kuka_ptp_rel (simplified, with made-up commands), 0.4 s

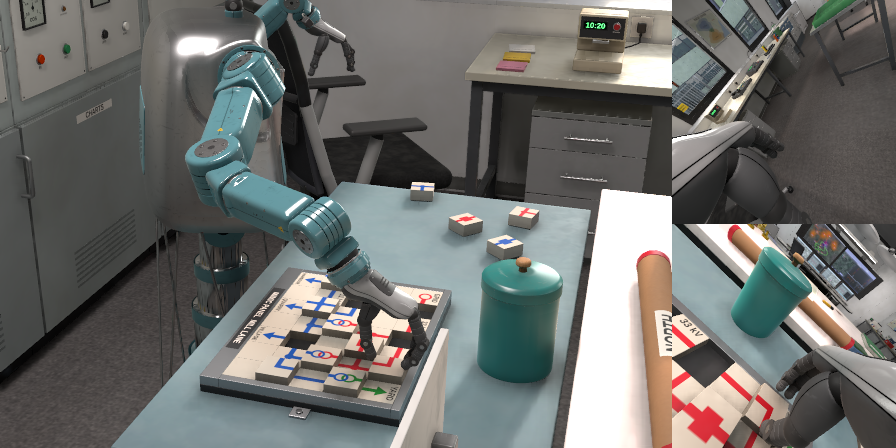R joints 125 119 -106 56 93 -60 -37, 156 -815 61, 0 0 -100, 86 -50 0, 39, tips 15 19 124, 21 73 126, 4 73 125. L joints 2 60 34 137 60 -106 37, 353 422 181, 0 0 -100, -97 -26 0, 96, tips 15 12 123, 21 -106 124, 4 -106 125. Torso joints 374. Base. Camera -210 -1995 789, 21 90 -39, 97 -23 1

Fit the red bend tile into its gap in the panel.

R: PTP_REL {A1 0.61, A2 0.04, A3 -1.03, A4 -0.34, A5 0.24, A6 0.56, A7 -0.38}
R: GRIP(24.5)
R: SET_thumb({thumb_x 0.2, thumb_y 2.6, thumb_z 0.1})
R: SET_index({index_x 0.0, index_y -2.3, index_z 0.1})
R: SET_middle({middle_x 0.0, middle_y -2.1, middle_z 0.1})
